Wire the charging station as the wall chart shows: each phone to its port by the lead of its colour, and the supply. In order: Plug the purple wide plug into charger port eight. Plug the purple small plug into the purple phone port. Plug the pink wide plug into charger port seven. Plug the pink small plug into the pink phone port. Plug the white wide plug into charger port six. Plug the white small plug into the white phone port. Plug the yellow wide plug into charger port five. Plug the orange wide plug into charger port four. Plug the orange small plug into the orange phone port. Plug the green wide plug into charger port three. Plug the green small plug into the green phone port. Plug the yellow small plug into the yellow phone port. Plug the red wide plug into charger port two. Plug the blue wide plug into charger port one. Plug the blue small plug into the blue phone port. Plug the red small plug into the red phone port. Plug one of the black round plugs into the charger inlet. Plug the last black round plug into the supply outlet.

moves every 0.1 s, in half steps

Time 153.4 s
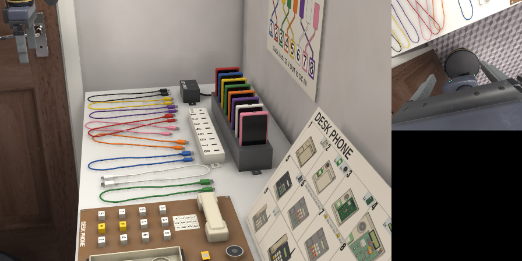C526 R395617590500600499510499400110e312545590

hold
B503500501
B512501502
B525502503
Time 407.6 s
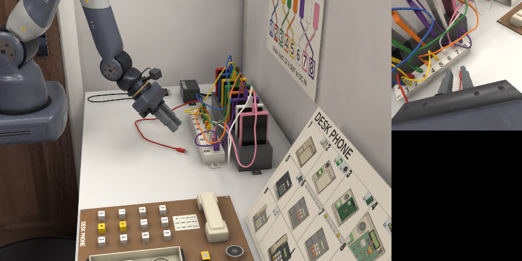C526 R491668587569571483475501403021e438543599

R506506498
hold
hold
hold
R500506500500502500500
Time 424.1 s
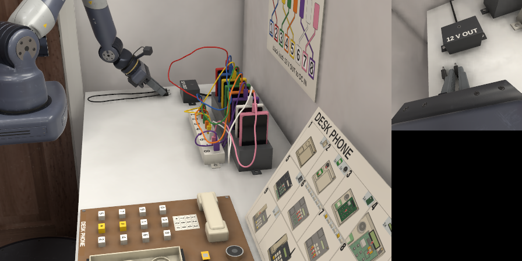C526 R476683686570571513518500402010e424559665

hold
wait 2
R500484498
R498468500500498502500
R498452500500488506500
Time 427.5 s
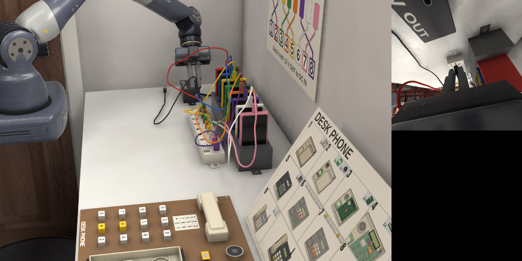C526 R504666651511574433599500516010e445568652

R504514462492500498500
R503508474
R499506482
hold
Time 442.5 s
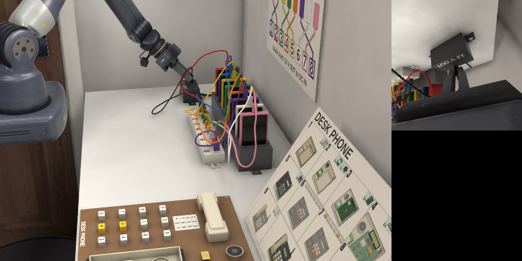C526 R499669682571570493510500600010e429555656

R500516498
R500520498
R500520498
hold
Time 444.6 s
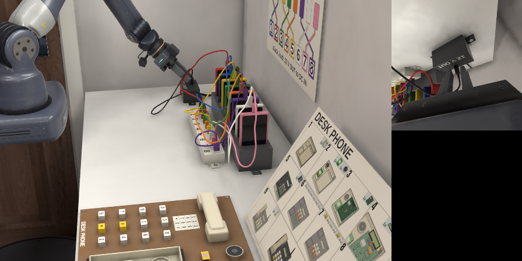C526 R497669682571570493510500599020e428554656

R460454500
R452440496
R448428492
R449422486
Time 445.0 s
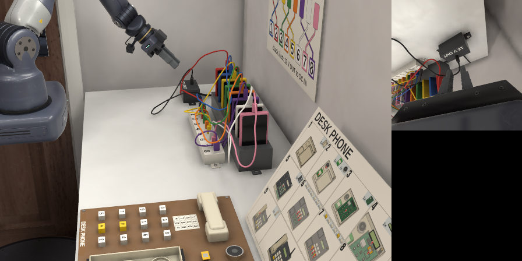C526 R487655681571570493510500600020e418544651

R455418482500502500540
R461416478500502502540
R463416476500500502540
R467420475500500500540
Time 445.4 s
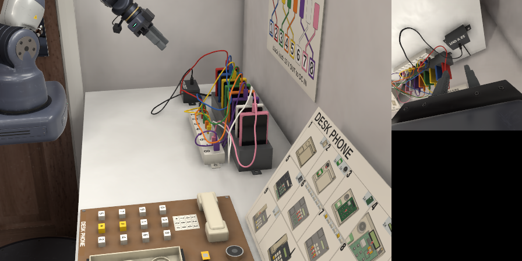C526 R478637677571570493510500599043e405532639

R473428479500500500540
R477440481500500500540
R483454485500500500540
R490470490500500500540
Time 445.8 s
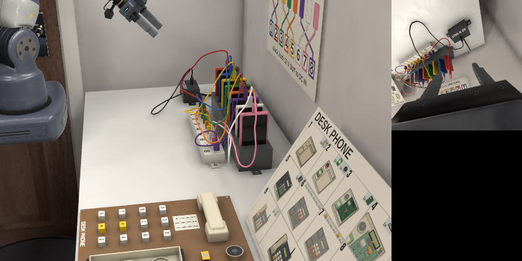C526 R474625673571570493510500600079e396527628

R494482492500500500536
R496490496
hold
hold
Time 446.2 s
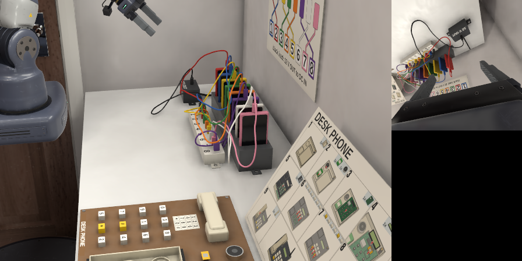C526 R473623673571570493510500600110e395526626

hold
hold
hold
R502500498
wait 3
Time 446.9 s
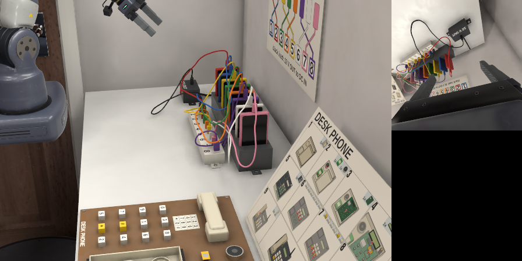C526 R473624673571570493510500599110e395526626

hold
hold
hold
hold
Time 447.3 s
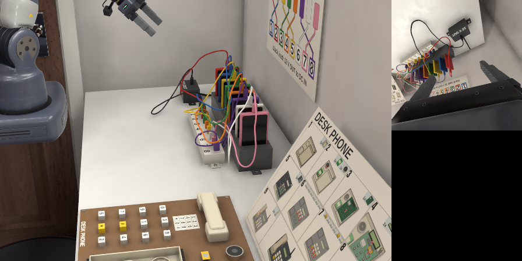C526 R473624673571570493510500599110e395526626

hold
hold
hold
hold
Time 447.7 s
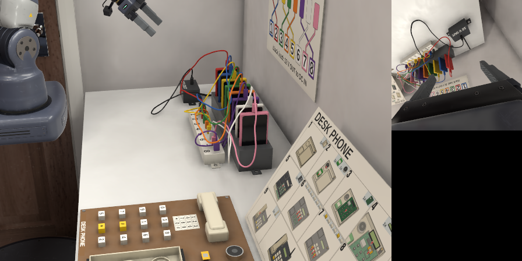C526 R473624673571570493510500599110e395526626

done
